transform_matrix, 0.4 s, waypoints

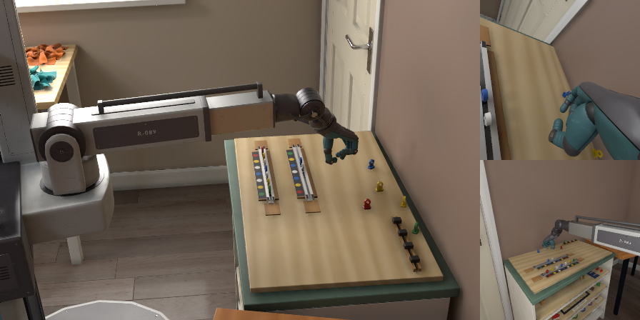R 772 -54 848, 2 -18 -98, 93 36 -5, 1, tips 18 33 104, 18 62 104, 6 36 87, -8 31 78, -18 32 70. Base. Camera 71 -1527 1793, 23 84 -50, 96 -29 -3
matrix: -0.365 0.931 0.016 0.772 0.916 0.362 -0.175 -0.054 -0.169 -0.050 -0.984 0.848; gripper: 0.001; thumb: 0.018 0.033 0.104; index: 0.018 0.062 0.104; middle: 0.006 0.036 0.087; ring: -0.008 0.031 0.078; little: -0.018 0.032 0.070
base: 0.000 0.000 0.000

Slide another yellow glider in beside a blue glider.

matrix: -0.731 0.658 0.179 0.821 0.625 0.752 -0.210 -0.114 -0.273 -0.041 -0.961 0.846; middle: 0.007 0.036 0.086; ring: -0.009 0.031 0.077; little: -0.018 0.032 0.071
